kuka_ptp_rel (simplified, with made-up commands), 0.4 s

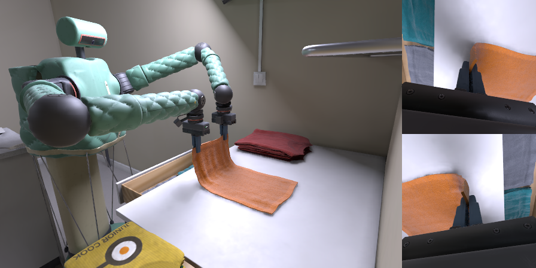R joints 89 39 -93 117 87 -87 10, 662 -75 951, 0 0 -100, -93 37 0, 4. L joints 115 33 -126 109 104 -64 -46, 737 113 950, 0 0 -100, 93 -37 0, 3. Torso joints 650. Base. Camera 966 -914 1285, -31 91 -29, 95 31 -4

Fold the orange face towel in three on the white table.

R: PTP_REL {A1 -0.66, A2 0.32, A3 0.32, A4 -1.15, A5 1.35, A6 0.36, A7 -1.55}
R: GRIP(5.3)
L: PTP_REL {A1 -0.78, A2 -0.97, A3 0.19, A4 -1.65, A5 1.41, A6 -1.32, A7 -1.08}
L: GRIP(0.0)
SET_base({forward 0.0, left -0.1, turn_left -0.04})
